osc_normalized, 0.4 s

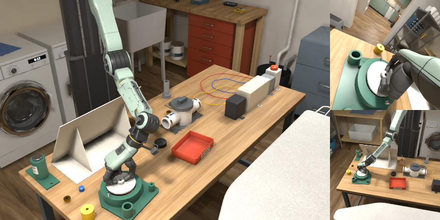R 670 -198 906, -1 -3 -100, -12 -99 3, 10, tips 23 35 129, 24 74 130, 8 54 76, -13 52 67. Base. Camera 1579 -528 1819, -73 43 -53, 51 86 -1

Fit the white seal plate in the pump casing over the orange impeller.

[0.001, 0.000, -0.061, 0.000, 0.000, 0.000, 1.00, 0.000, 0.000, 0.000, 0.000, 0.000, 0.000, 0.000, 0.000, 0.000, 0.000, 0.000, 0.000, 0.000, 0.000, 0.000]
